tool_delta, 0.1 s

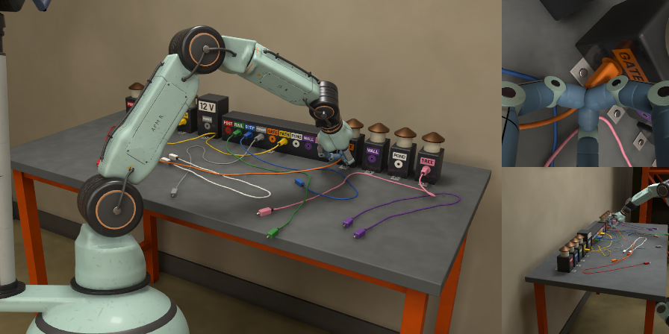R 267 543 1440, 32 79 52, 95 -27 -17, 0, tips 0 -7 133, 7 4 130, -6 7 134. Base. Camera 582, 1 37 93, 100 -2 0

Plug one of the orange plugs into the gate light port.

R501499501500500500510t500517486i485491486m523484478 B500500500
